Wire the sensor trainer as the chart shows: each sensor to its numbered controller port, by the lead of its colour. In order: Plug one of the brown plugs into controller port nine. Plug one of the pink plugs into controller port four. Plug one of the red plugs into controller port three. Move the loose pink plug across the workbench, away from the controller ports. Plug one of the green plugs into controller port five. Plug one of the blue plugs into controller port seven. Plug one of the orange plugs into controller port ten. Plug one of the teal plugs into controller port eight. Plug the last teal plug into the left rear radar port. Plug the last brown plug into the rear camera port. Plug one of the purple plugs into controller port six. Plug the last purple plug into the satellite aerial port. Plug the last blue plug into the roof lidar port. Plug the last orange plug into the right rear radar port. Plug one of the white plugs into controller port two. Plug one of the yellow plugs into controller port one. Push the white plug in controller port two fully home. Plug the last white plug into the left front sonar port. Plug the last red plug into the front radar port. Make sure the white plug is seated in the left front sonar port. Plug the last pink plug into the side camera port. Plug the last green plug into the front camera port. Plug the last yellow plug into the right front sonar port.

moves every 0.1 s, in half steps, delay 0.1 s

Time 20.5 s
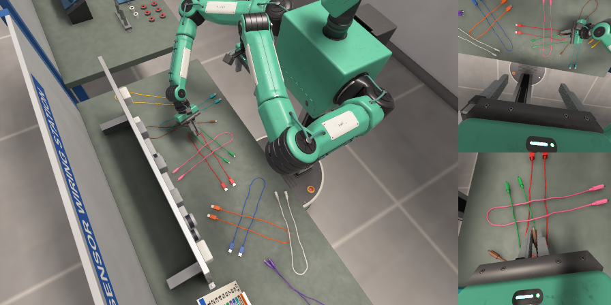C561 R463791435533582452417500444011e464701540 L517687423500600501450499587110e539646333

R456492470501572502500e492478494
R465492476500566500500e494486494
R474492479499560498500e505516503
R480494484500562500500e522556514
R483496487500566500500e531580517
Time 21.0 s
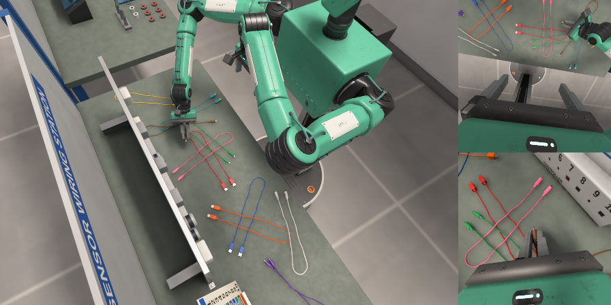C561 R452790428495582443400501509011e465703541 L517687422500600501450499587110e539646333

R481494487500570500500e529578505
R479494488501574502500e521570487
R478494486501574502500e513562470
R480498485501572502500e509558457
R477502482501564502500e503550446
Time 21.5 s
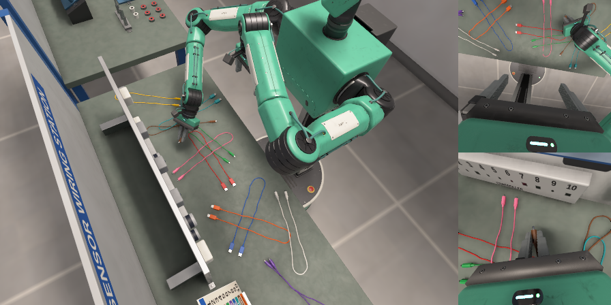C561 R446789424461582458428500569011e470721537 L517687422500600501450499587110e539646333

R472508480500550500500
R465514478500534500500
R458520474501520502500
R458522474
R465516478500502500500
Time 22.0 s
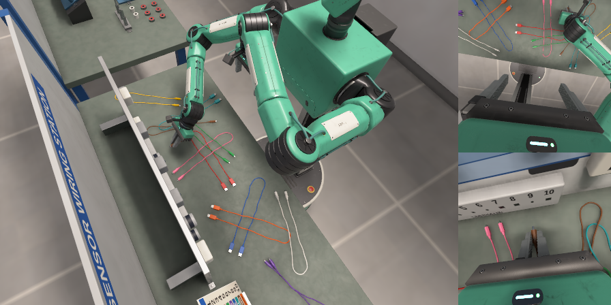C561 R435794418450582471450500587011e470729524 L517687422500600501450499587110e539646333

R475508483
R484500489
R494496494
R499498498
R502498499
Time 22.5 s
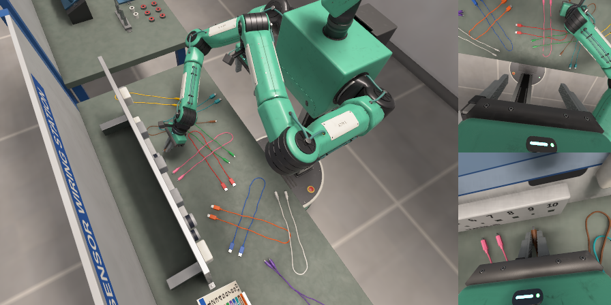C561 R431795415450582471451500587011e469729521 L517687422500600501450499587110e539646333

hold
hold
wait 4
R492496496
R482494491
R477492489e490490482
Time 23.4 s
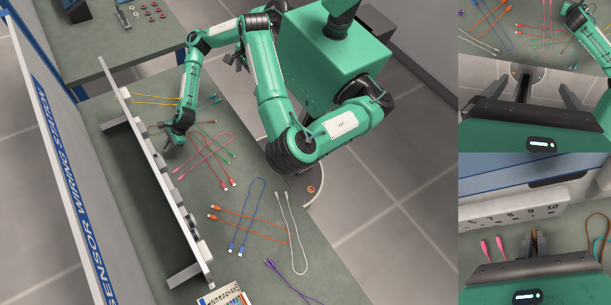C561 R428794414450582471451500587011e469729520 L517687422500600501450499587110e539646333

R478494491
R482496491
R487498492
R494496494
hold
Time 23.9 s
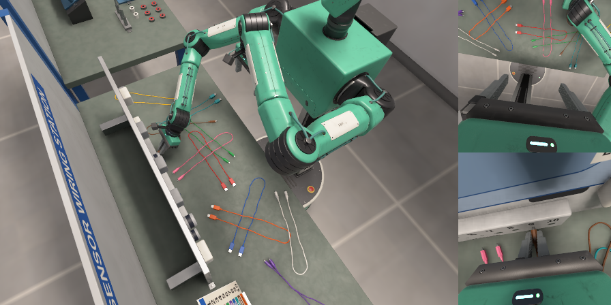C561 R424794413450582472451500587011e467728517 L517687423500600501450499587110e539646333

hold
R494498494
R486498490
R483498487
R481496487
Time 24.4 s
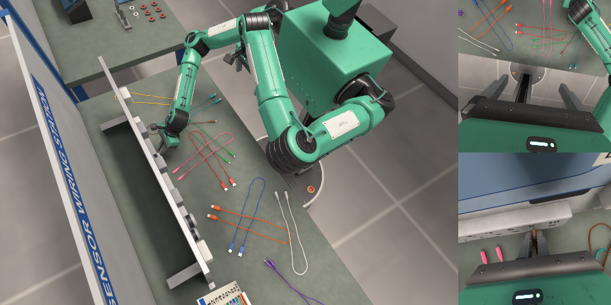C561 R423794412451582472451500587011e467728515 L518687423500600501450499587110e539646333

R486496490
hold
hold
R497496497
R504496501
R506496500
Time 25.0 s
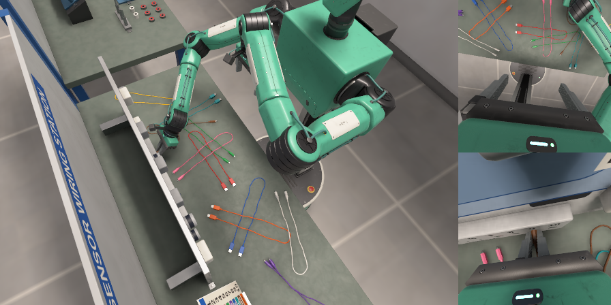C561 R422794412450582472451500587011e467728516 L517687422501600501450499587110e539646333

hold
hold
R504496499
R503496497500500500513
hold
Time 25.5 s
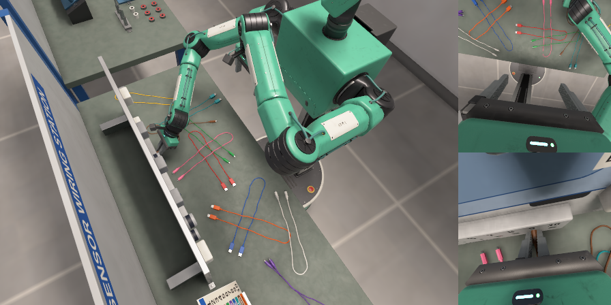C561 R422794412450582472451500587012e467728516 L517687422500600501450499587110e539646333

hold
hold
hold
R506492504
R513486506
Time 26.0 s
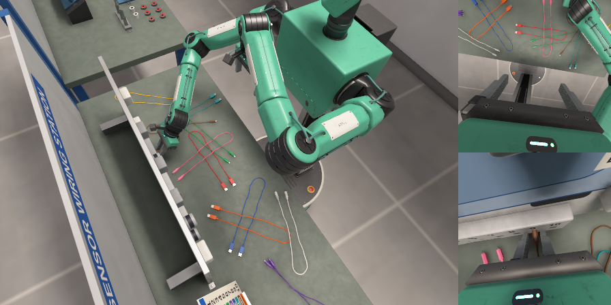C561 R423793412450582472451500587024e467728516 L517687422500600501450499587110e539646333

R525476513
R540470518e497488522
R554470509500496500500
R562474496500494500500
R564490470500490500500
